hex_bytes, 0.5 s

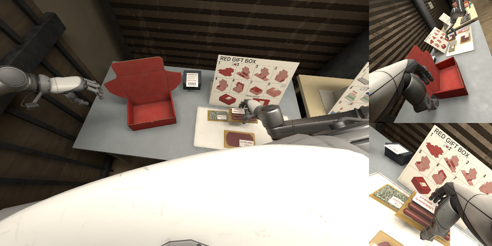R 329 702 379, -4 100 3, 7 -3 100, 84, tips 11 1 134, 25 102 136, 6 102 136, -11 102 131. L -404 520 353, 12 99 7, -84 14 -52, 49, tips 13 -18 134, 25 -84 135, 6 -84 135, -12 -84 131. Base. Head -14 65. Camera 800, 0 91 42, 100 0 0

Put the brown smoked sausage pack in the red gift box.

DFD87171C8097FE78C53E80080080080080080080080080080080080080080080080080080085A800800800800800800800800800800800800800800800800800
